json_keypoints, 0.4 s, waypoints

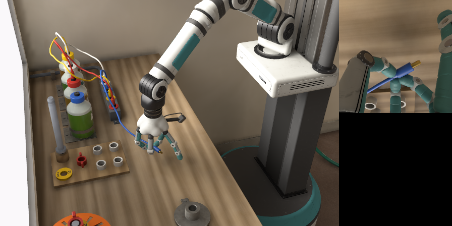R 641 269 46, 4 1 -100, 86 51 3, 6, tips 0 -12 131, 96 -31 141, 7 10 132, -5 7 131, -96 -31 142. Base. Camera 910 1335 998, -24 -77 -59, -95 30 0
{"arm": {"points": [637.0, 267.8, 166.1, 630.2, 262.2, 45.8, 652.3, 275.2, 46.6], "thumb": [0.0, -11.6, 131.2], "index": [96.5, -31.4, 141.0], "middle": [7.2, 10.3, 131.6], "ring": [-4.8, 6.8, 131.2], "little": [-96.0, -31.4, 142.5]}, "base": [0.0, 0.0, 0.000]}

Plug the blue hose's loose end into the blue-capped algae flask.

{"arm": {"points": [639.0, 248.2, 243.9, 657.4, 238.2, 125.3, 672.8, 250.6, 128.4], "thumb": [0.0, -0.4, 122.4], "index": [88.6, -28.6, 144.6], "middle": [0.4, 0.4, 123.4], "ring": [1.5, -1.7, 123.3], "little": [-99.8, -32.7, 139.7]}, "base": [-0.1, -0.1, 0.000]}
